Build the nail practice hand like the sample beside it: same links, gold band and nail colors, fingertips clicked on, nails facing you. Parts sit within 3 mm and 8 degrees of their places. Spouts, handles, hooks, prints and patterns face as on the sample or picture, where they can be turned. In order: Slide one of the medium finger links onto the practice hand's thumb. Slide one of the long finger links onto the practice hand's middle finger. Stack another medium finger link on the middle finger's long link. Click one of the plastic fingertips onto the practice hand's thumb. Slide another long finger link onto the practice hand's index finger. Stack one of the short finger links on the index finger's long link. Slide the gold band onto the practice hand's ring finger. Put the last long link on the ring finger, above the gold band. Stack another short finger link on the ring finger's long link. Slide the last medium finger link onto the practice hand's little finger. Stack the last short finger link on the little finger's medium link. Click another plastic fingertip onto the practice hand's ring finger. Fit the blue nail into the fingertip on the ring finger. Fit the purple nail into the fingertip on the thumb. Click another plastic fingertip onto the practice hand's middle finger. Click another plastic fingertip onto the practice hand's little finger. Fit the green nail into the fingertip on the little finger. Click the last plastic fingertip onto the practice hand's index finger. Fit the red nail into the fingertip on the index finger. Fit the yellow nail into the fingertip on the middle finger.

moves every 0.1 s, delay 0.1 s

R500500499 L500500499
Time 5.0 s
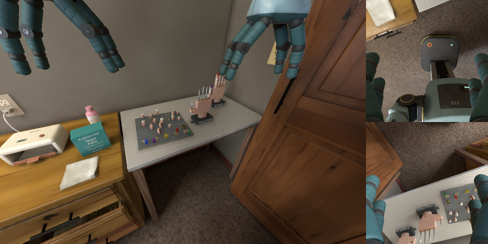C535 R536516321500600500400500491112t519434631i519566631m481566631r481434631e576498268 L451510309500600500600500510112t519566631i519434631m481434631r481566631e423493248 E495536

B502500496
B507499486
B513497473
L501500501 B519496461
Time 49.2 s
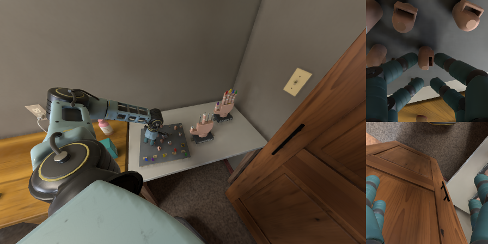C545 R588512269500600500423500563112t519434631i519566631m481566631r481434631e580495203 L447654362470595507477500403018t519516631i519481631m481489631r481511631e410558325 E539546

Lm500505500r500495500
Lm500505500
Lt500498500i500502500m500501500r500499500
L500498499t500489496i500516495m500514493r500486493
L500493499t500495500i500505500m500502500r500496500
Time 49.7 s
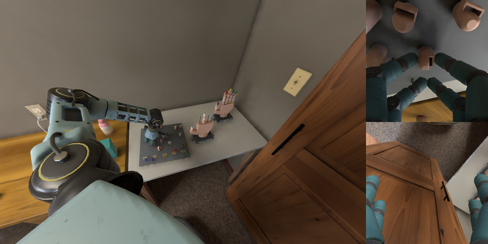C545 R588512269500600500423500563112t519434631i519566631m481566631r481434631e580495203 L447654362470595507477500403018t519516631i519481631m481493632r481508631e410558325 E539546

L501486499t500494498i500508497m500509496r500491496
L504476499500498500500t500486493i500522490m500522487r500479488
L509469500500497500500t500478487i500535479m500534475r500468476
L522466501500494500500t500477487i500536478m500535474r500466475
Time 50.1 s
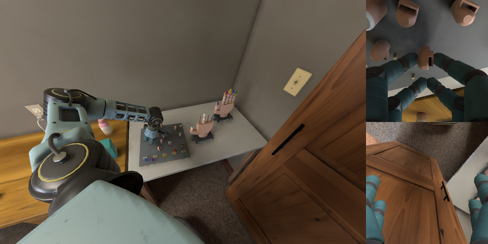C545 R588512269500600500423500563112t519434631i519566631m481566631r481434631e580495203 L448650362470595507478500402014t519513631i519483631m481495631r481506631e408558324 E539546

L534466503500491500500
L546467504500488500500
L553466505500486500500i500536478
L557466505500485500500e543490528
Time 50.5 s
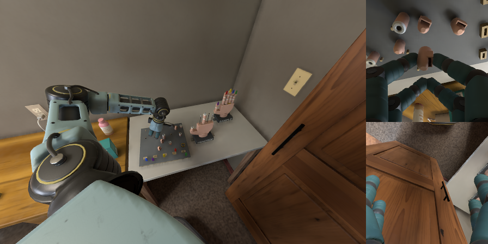C545 R588512269500600500423500563112t519434631i519566631m481566631r481434631e580495203 L458639363470595504487501401012t519512630i519483631m481495631r481505630e412556327 E539546

L558466505500485500500e548487525
L558466505500486500500
L558467505500486500500
L559469506500485500500
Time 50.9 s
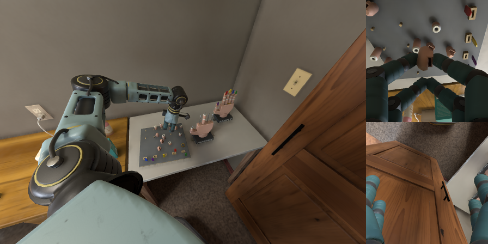C545 R588513269500600500423500563112t519434631i519566631m481566631r481434631e580495202 L478627365469595499505500400012t519512630i519483631m481495631r481505630e428553336 E539546

L558472505500486500500
L553479505500488499500
L545486503500491499500
L532497502501494499500
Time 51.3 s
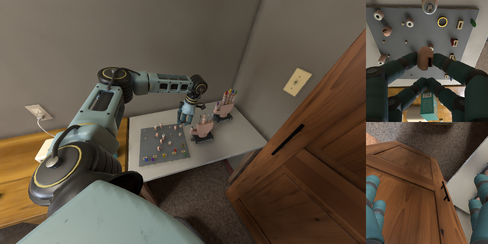C545 R588513269500600500423500563112t519434631i519566631m481566631r481434631e580495202 L498617368469595493522500402012t519512630i519483631m481495631r481505630e446550340 E539546

L519504501501497500500
L508506500
hold
hold
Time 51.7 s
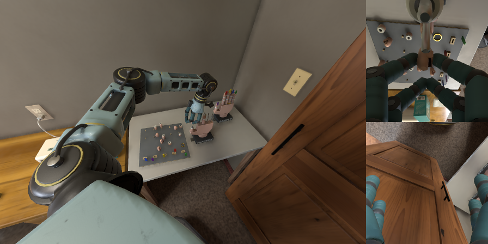C545 R588512269500600500423500563112t519434631i519566631m481566631r481434631e580495202 L506618368470595492527500404012t519512630i519483631m481495631r481505630e454551341 E539546

hold
Lt500479489i500536477
hold
L500502498501501500500
L500507497504502501500
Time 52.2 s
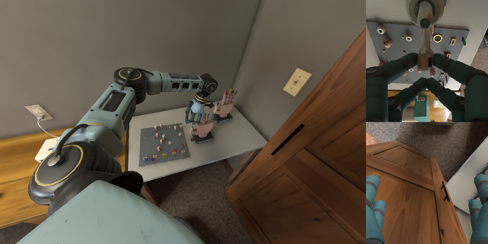C545 R588512269500600500423500563112t519434631i519566631m481566631r481434631e580495202 L506618369470595492527501404012t519512630i519484631m481495631r481505630e455551341 E539546

L500511496505502502500
L500513497505502502500
L500512498
L500511499
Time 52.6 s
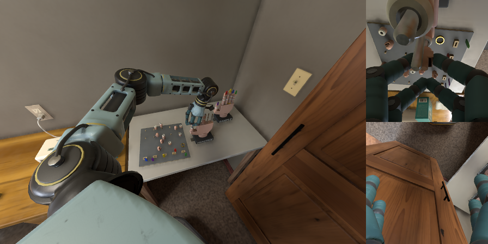C545 R588512269500600500423500563112t519434631i519566631m481566631r481434631e580495202 L507621368468595497525505403012t519512630i519484631m481495631r481505630e455552341 E539546

L500510500
L499510500
L499512501
L499513502
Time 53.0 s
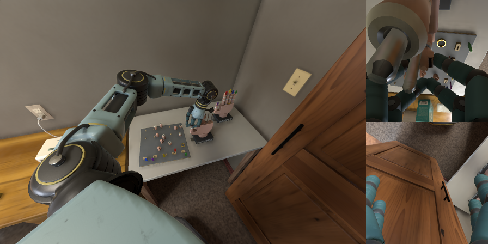C545 R588512269500600500423500563112t519434631i519566631m481566631r481434631e580495203 L507624369468595499525507403012t518512630i519484631m481495631r481505630e456553341 E539546

L499513502
Lt500478488i500534479
hold
hold
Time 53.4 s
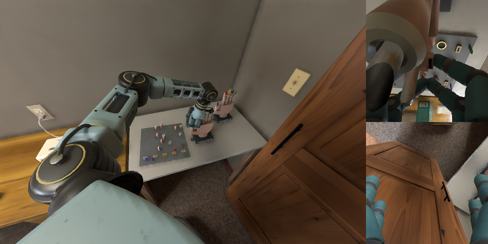C545 R588513269500600500423499563112t519434631i519566631m481566631r481434631e580495204 L507626370468595499525507403012t518512629i519484630m481495631r481505630e456554342 E539546

hold
hold
L499501500
L499496498
L500495498
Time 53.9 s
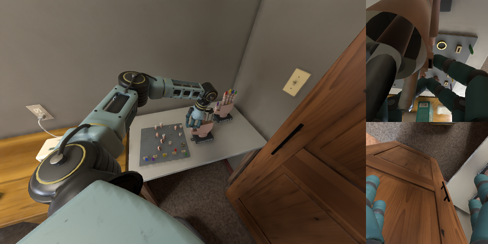C545 R588513269500600500423500563112t519434631i519566631m481566631r481434631e580495204 L507626369468595499525507403012t518512629i519484630m481495631r481505630e456554342 E539546

L500496498
hold
hold
hold
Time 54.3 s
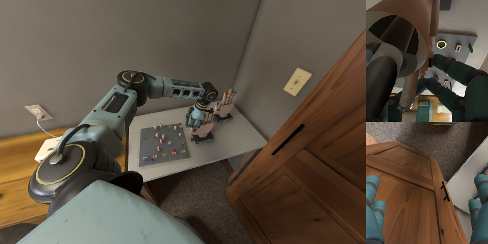C545 R588512269500600500423500563112t519434631i519566631m481566631r481434631e580495202 L507625368468595498525506403012t518512629i519484630m481495631r481505630e455553341 E539546

hold
L500498498t500488495i500519492m500519489r500482490
L500499498t500499500i500499500m500501500r500501500
Lt500502500i500498500m500498500r500502500
L500498499t500504500i500496500m500496500r500504500
L500492499t500509501i500493500m500486500r500513500
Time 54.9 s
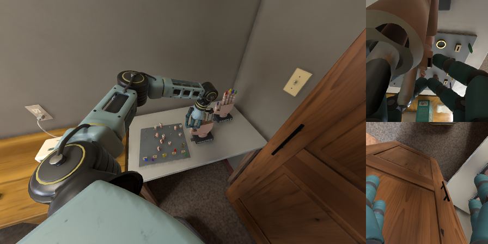C545 R588512269500600500423500563112t519434631i519566631m481566631r481434631e580495202 L507625368468595498525507403017t518514630i519480631m481493631r481508631e455553341 E539546

L500485499t500510501i500492500m500485500r500514500
L498476499t500505501i500496500
L495472499500499500500i500502500
L487478499500498500500
